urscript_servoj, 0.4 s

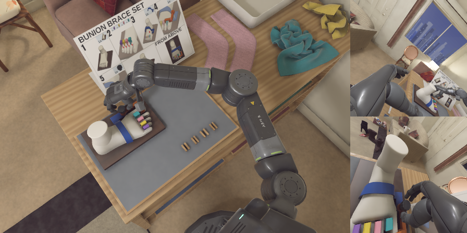R joints 109 47 -86 74 95 -61 -7, 672 -260 75, -1 -1 -100, 83 56 -1, 35, tips 15 22 124, 24 72 126, 6 72 125, -10 41 66, -22 39 59. L joints 45 63 -4 116 -81 49 -113, 526 226 238, 11 -97 -21, -99 -12 2, 96, tips 15 12 123, 21 -106 124, 4 -106 125, -13 -107 122, -28 -104 102. Torso joints 130. Base. Camera 277 48 1019, 20 -36 -91, -87 -49 0
servoj([1.8947, 0.8232, -1.4950, 1.2991, 1.6575, -1.0718, -0.1272]) # right
rq_move(161) # right
set_thumb([0.015, 0.022, 0.124]) # right
set_index([0.024, 0.072, 0.126]) # right
set_middle([0.006, 0.072, 0.125]) # right
set_ring([-0.010, 0.041, 0.066]) # right
set_little([-0.022, 0.039, 0.059]) # right
servoj([0.7913, 1.0985, -0.0628, 2.0171, -1.4056, 0.8478, -1.9759]) # left
rq_move(0) # left
set_thumb([0.015, 0.012, 0.123]) # left
set_index([0.021, -0.106, 0.124]) # left
set_middle([0.004, -0.106, 0.125]) # left
set_ring([-0.013, -0.107, 0.122]) # left
set_little([-0.028, -0.104, 0.102]) # left
set_torso([0.130])
set_base([0.000, 0.000, 0.0000])

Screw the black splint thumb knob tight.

servoj([1.8338, 0.5944, -1.3208, 0.7607, 1.9807, -1.4921, -1.1461]) # right
rq_move(177) # right
set_thumb([0.015, 0.026, 0.124]) # right
set_index([0.024, 0.066, 0.125]) # right
set_middle([0.006, 0.067, 0.125]) # right
set_little([-0.021, 0.039, 0.059]) # right
servoj([0.7901, 1.0988, -0.0616, 2.0178, -1.4049, 0.8475, -1.9762]) # left
